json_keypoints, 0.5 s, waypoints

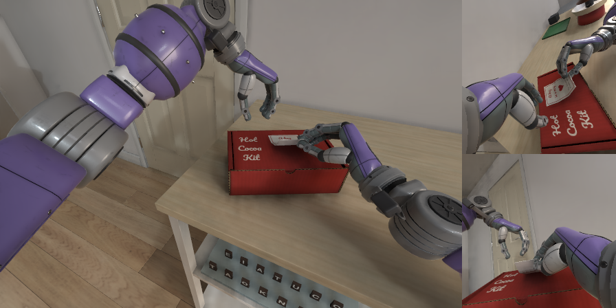R 597 -91 875, 53 76 -37, 74 -21 64, 0, tips 15 42 123, 20 54 124, 4 52 125, -13 51 121. L 667 8 900, -4 -2 -100, -41 91 0, 31, tips 15 -24 124, 21 -70 125, 4 -70 125, -13 -71 122. Base. Camera 230 12 1104, 80 11 -60, 13 -99 0
{"right": {"points": [533.1, -181.9, 919.8, 589.7, -88.8, 868.5, 604.6, -93.0, 881.3], "thumb": [15.0, 42.3, 123.4], "index": [20.3, 53.5, 124.0], "middle": [4.0, 52.2, 124.8], "ring": [-12.5, 51.3, 120.6]}, "left": {"points": [672.0, 11.2, 1019.4, 656.1, 31.7, 899.4, 677.2, -14.9, 899.6], "thumb": [14.9, -23.6, 124.5], "index": [20.7, -69.6, 125.0], "middle": [4.1, -69.9, 125.3], "ring": [-12.6, -70.9, 121.8]}, "base": [0.0, 0.0, 0.000]}

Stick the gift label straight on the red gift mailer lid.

{"right": {"points": [531.9, -182.0, 914.9, 588.2, -88.7, 863.7, 603.3, -92.9, 876.6], "thumb": [15.4, 48.3, 121.4], "index": [20.7, 49.9, 122.7], "middle": [4.1, 50.6, 124.2], "ring": [-12.9, 51.1, 121.7]}, "left": {"points": [672.1, 3.2, 1016.9, 656.3, 23.3, 896.9, 677.3, -22.6, 897.1], "index": [20.7, -69.2, 125.5], "middle": [4.0, -69.7, 125.3]}, "base": [0.0, 0.1, 0.000]}
